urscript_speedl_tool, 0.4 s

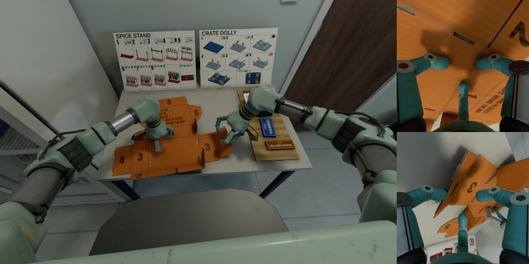R 104 620 422, -47 88 -8, -87 -47 -14, 51, tips 0 -37 133, 28 16 134, -28 16 134. L -179 680 433, 0 100 1, -91 0 41, 50, tips 0 32 133, 30 -16 133, -29 -15 133. Base. Head -6 54. Camera 684, 0 81 59, 100 0 0

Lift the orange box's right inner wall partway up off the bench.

speedl(in_tool([0.000, 0.047, 0.040, -0.12, 0.02, 0.00]), a=5) # right
rq_move(173) # right
set_thumb([0.000, 0.005, 0.001]) # right
set_index([0.000, 0.000, 0.000]) # right
set_middle([0.000, 0.000, 0.000]) # right
speedl(in_tool([0.001, 0.001, 0.000, 0.00, 0.00, 0.00]), a=5) # left
rq_move(145) # left
set_thumb([0.000, 0.000, 0.000]) # left
set_index([0.000, 0.000, 0.000]) # left
set_middle([0.000, 0.000, 0.000]) # left
set_base([0.000, 0.000, 0.002])
set_head([0.00, 0.00])
